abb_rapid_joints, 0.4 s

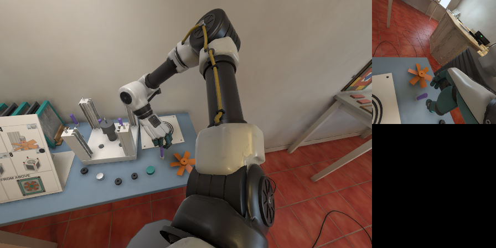R joints -34 123 99 -53 82 13, 296 -389 128, 0 -1 -100, -99 14 0, 34, tips 15 22 124, 23 71 125, 7 71 125, -10 40 66, -21 39 59. Torso joints 269. Base. Head -64 42. Camera 76 -80 610, 26 -66 -70, -89 -44 9
MoveAbsJ [-33.9,123.4,98.7,-53.0,82.0,13.3], vmax, fine, tool0;
g_MoveTo 33.9;
Set_thumb [14.9,22.0,124.1];
Set_index [23.3,70.8,125.3];
Set_middle [6.6,71.0,124.8];
Set_ring [-9.7,40.4,66.3];
Set_little [-21.0,39.1,59.3];
Set_torso [269.0];
Set_base [0.0,0.0,0.0];
Set_head [-63.9,42.0];

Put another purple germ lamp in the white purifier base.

MoveAbsJ [-34.5,123.5,98.4,-52.8,81.4,12.9], vmax, fine, tool0;
g_MoveTo 34.1;
Set_thumb [15.1,22.0,124.1];
Set_ring [-9.8,40.3,66.1];
Set_little [-21.6,39.1,59.5];
Set_base [-0.1,-0.1,0.0];
Set_head [-63.8,42.0];
